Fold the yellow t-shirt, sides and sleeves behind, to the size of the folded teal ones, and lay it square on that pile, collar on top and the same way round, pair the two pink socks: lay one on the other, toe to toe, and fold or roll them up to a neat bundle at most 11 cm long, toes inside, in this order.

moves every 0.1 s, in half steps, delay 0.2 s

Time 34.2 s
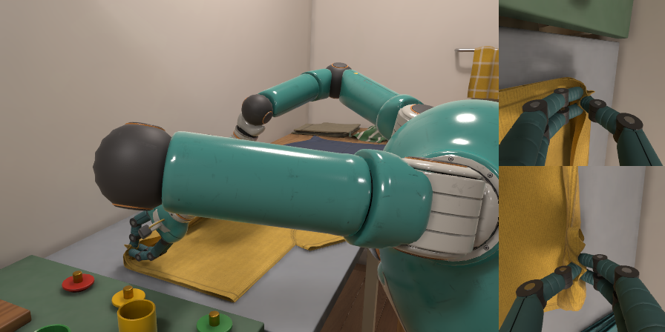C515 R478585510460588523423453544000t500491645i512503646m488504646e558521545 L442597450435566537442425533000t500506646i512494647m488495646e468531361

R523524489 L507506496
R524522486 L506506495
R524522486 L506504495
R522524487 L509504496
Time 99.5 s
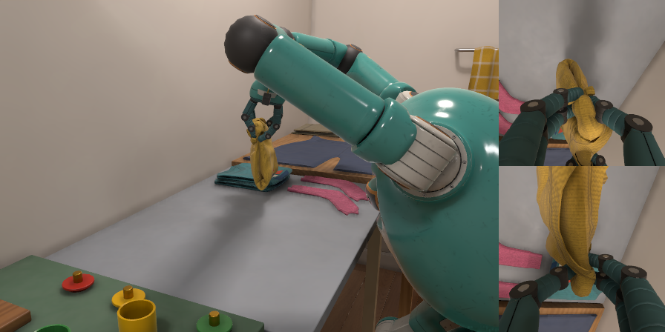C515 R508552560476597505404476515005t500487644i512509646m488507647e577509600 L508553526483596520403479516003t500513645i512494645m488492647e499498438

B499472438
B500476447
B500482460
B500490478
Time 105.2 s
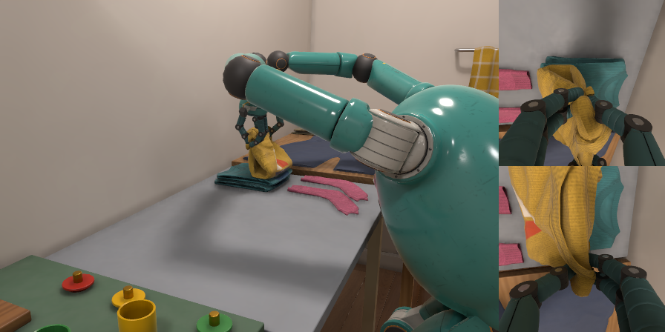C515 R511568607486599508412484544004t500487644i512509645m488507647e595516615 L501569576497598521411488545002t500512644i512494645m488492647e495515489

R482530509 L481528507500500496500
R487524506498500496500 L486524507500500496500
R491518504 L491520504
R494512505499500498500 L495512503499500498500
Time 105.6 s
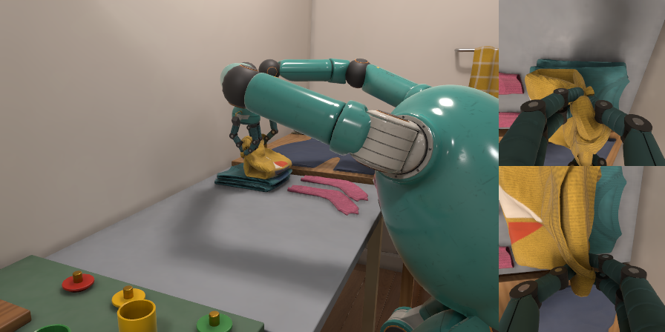C515 R507575609489599506411487544004t500487644i512509645m488507647e589520613 L496576578501598520411492545002t500512644i512494645m488492647e494520491

R497506504 L496506502
hold
L499500498
R500500500
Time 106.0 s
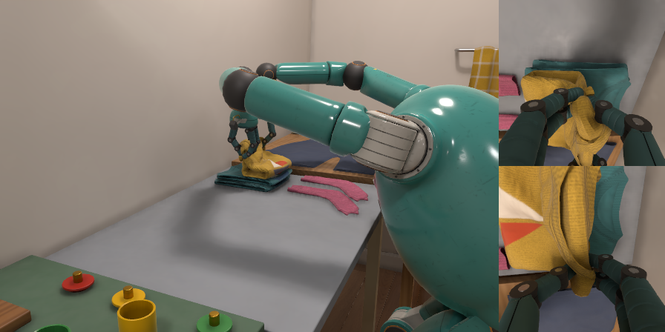C515 R506577610490599505411489544004t500487644i512509645m488507647e587522613 L495578578503598519411494545002t500512644i512494645m488492647e494522492

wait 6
R498502501 L498502501
R496506502501502497500 L496504502497500499500
R493508504 L494508501
R493508504498500496500 L494508501497500499500
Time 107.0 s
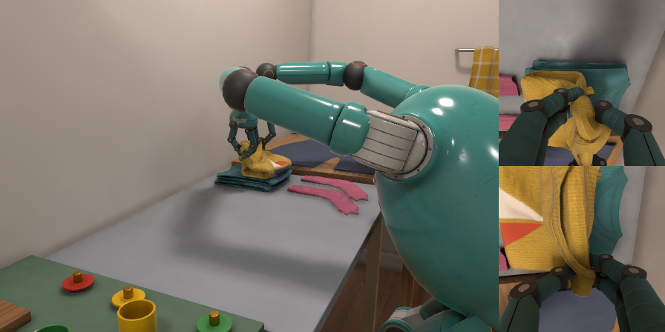C515 R506577610490599505411489544004t500487644i512509645m488507647e587522613 L495578578502598519411493545002t500512644i512494645m488492647e494522492

R494508505 L495508503499498498500
R494508505499500498500 L495508503498498496500
R493508504499500498500e489498492 L493508504
R493510504 L492508502499500498500
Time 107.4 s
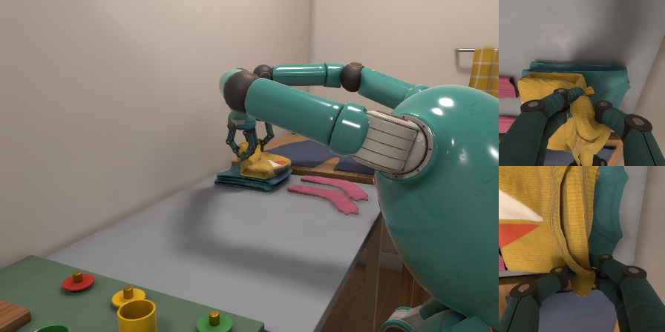C515 R505579610492600504411491544004t500487644i512509645m488507647e584523611 L494580579503598518410495544002t500512644i512494645m488492647e495524494

R493508504501500497500 L494510501499500498500
R495510503500500496500 L495510503499500498500
R494510505498500496500 L495510503498500496500
R495510504 L495510503
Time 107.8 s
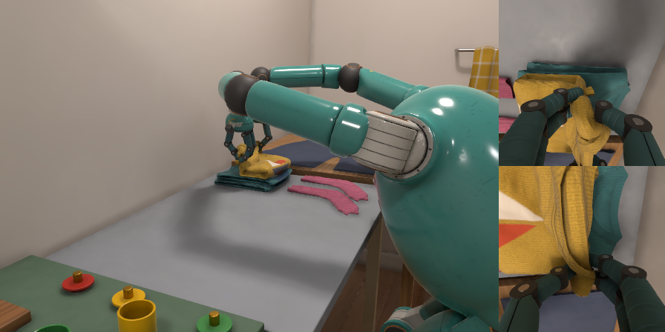C515 R503581611494600504411493544004t500487644i512509645m488507646e582523610 L493582579505598517410497544002t500512644i512494645m488492647e495525495

R495510503499500498500 L494508501499500498500
R495510503 L494508501499500498500
R495510503498500496500 L494510501498500496500
R495510504 L496510502
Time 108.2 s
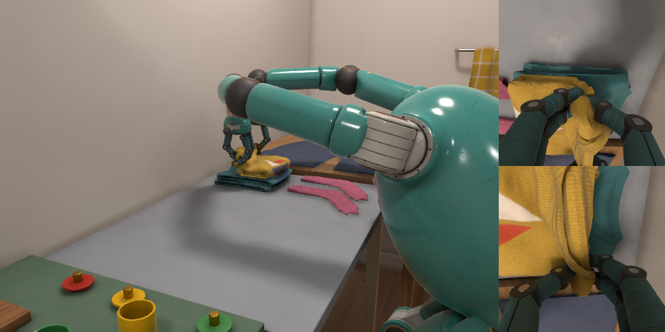C515 R502583612496600503410495544004t500487644i512509645m488507646e580525609 L492584580507599516410499544002t500512644i512494645m488492647e496527496

R495510504498500496500 L496510502499500498500
R495510504 L496510502499500498500
R495510503501500497500 L496512502498500496500
R495510503501500497500 L496510502
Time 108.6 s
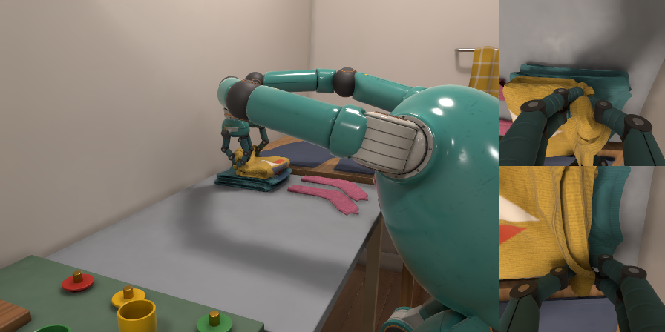C515 R501585612498600501410497544004t500487644i512509645m488507646e577527607 L491586580509599515410501544002t500512644i512494645m488492647e496529498

R496512502498500496500 L496510500499498498500
R497512504 L496510500499498498500
R497512504499500498500 L496512502498500496500
R497510504499500498500 L498510501
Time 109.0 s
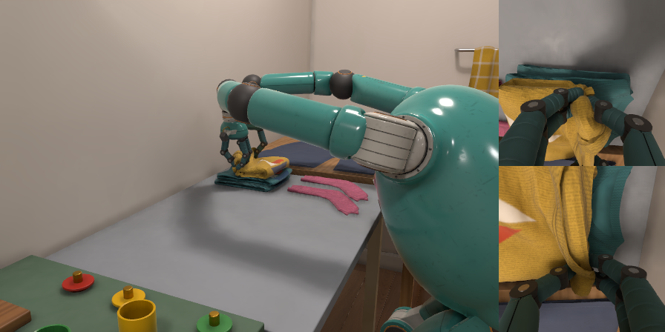C515 R500587612500600501410499544004t500487644i512509645m488507646e575529606 L490588581510598514410503544002t500512644i512494645m488492647e497531499

R498508501 L498508501499500498500
R498504501501500497500
hold
hold
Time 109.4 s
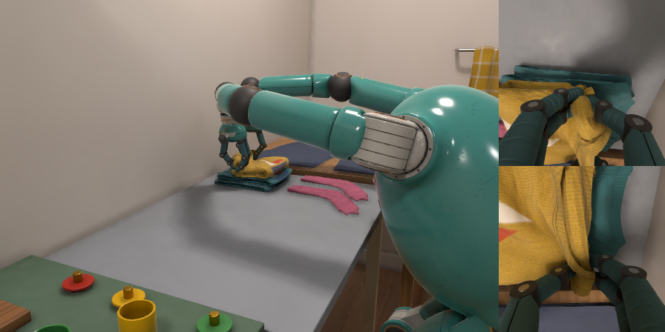C515 R499589613501600500410501544004t500487644i512509645m488507646e574530605 L489590581512598513410505543002t500512644i512494645m488492647e497532500

hold
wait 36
R501502502498500501500 L498502501502500499500t500475486
R501502502498498501500t500516492i500490495m500488493 L498504501t500484491i500509494m500513492
R499504503t500495499i500509500m500509499 L498504501t500505499i500489500m500492498
